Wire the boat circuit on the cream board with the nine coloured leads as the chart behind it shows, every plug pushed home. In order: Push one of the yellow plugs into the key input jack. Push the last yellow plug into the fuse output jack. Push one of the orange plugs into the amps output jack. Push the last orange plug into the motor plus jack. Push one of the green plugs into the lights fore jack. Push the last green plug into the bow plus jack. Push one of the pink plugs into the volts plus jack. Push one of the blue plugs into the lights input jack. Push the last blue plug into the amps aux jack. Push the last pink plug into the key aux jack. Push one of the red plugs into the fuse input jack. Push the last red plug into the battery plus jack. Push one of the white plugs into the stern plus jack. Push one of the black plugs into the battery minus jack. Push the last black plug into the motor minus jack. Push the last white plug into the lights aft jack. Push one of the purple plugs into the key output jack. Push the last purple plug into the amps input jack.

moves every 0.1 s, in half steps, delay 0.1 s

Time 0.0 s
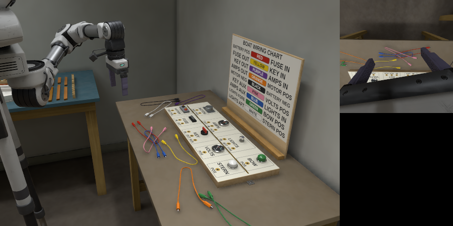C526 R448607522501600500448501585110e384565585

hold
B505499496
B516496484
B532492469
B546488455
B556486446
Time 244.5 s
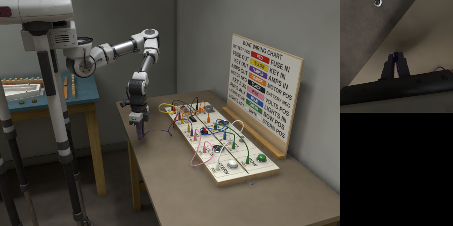C526 R466666528504600500532499595011e475577613

R565492387493500481500e542508403
R565492387493502483500e534508405
R567490392494500484500e527508411
R570484414494498484500e517500433
R574476442496494485500e508494455
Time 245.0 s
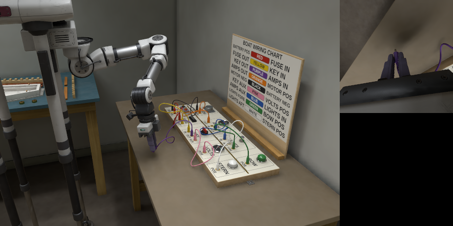C526 R482664500518598495531499595011e485579589

R582464486495488487500e497482496
R587454522497484488500e490472526
R591444550496482489500e482466551
R591440561498480490500e480466557
R592440566500478491500e479468554
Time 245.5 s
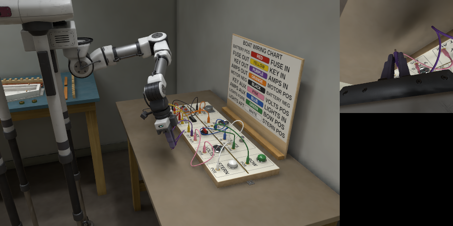C526 R502654497530595494521500598011e485574588

R590440567500478491500e478470547
R587446573500480491500e477472544
R581456581501478489500e474476550
R571468594501478489500e472484553
R562480603501476489500e469488560
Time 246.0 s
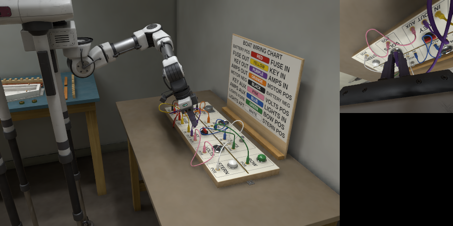C526 R524640515537593500502499600011e479567601

R557486612502478487500e466492561
R554492614502476487500e465494559
R549498612502478487500e465496554
R546504604502480486500e467494546
R540522592506482478500
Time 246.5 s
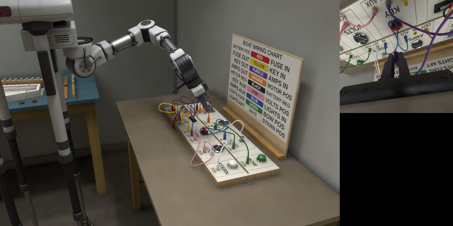C526 R539637542546589509482500598011e471565615

R535542581507484472500
R523558558508490470500
R514566540508494475500
R507564517506496483500e511536501
R504562506503498488500e514534493
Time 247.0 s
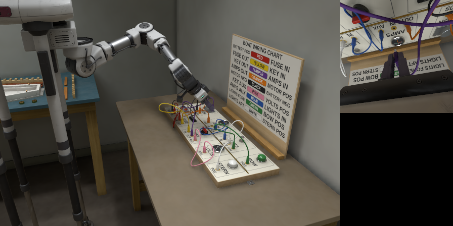C526 R546647560562576518471500596011e467571623

R502554501
R500548500502500496500
R500534500
R500522500501500498500
hold
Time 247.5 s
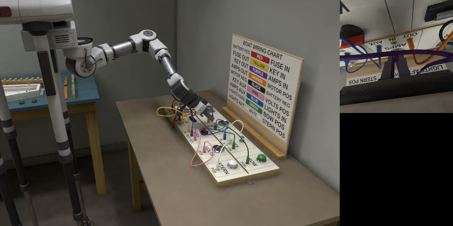C526 R547660560566572521470500596011e470579622

R500502500
hold
hold
hold
hold
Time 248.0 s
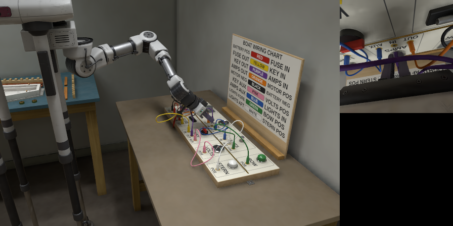C526 R547662560566572521471500596011e470580622

hold
hold
hold
R500502500
R501508498501500498500
R501514498
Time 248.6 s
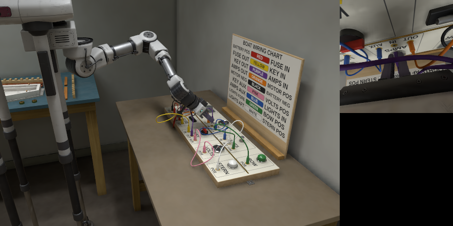C526 R547662560566572520471500596011e470580622

R499514497
R498512499
R500510500e505502494
R500510500
R500512500
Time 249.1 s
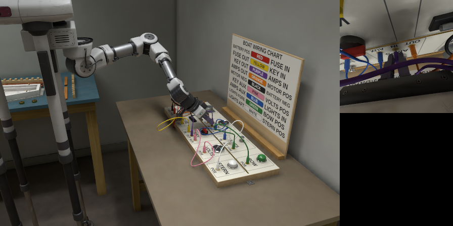C526 R547664560567571521470500596011e471582621

R498518499499500502500
R498520499
R498520499
R498514499
R498514499
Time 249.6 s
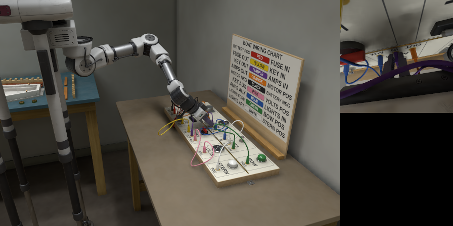C526 R547666560567571521470500595011e471584621

hold
hold
hold
R498508499
R500504500501500503512
R500502500
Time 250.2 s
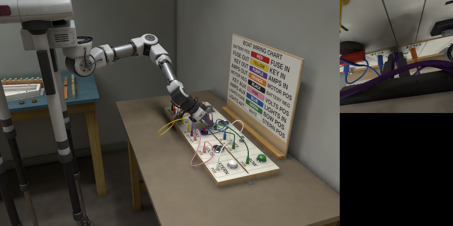C526 R547666560567571521470500596011e471584621

R500502500499500502500
hold
hold
hold
hold
R494494499
